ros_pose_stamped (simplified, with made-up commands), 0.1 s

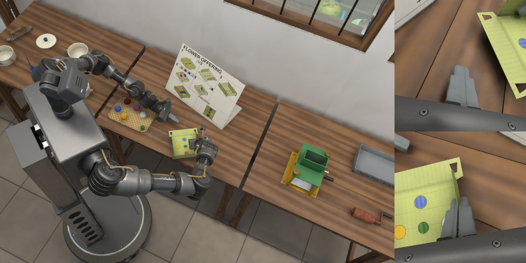R 590 -85 46, 23 54 -81, 92 -40 0, 0. L 564 87 21, 50 -58 -64, -75 -66 0, 0. Base. Camera 24 -808 1768, 30 39 -87, 84 -53 5
right_pose: {position: {x: 0.5901, y: -0.0853, z: 0.0455}, orientation: {x: -0.795, y: -0.520, z: -0.260, w: 0.172}}
right_gripper: {position: 0.0002}
left_pose: {position: {x: 0.5636, y: 0.0866, z: 0.0207}, orientation: {x: 0.826, y: -0.374, z: 0.383, w: 0.175}}
left_gripper: {position: 0.0000}
base: {forward: 0.0000, left: 0.0000, turn_left: 0.000}

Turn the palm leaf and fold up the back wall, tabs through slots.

right_pose: {position: {x: 0.6038, y: -0.0665, z: 0.0463}, orientation: {x: -0.747, y: -0.588, z: -0.244, w: 0.194}}
right_gripper: {position: 0.0000}
left_pose: {position: {x: 0.5659, y: 0.0848, z: 0.0205}, orientation: {x: 0.826, y: -0.374, z: 0.384, w: 0.175}}
left_gripper: {position: 0.0002}
base: {forward: -0.0001, left: 0.0000, turn_left: 0.000}
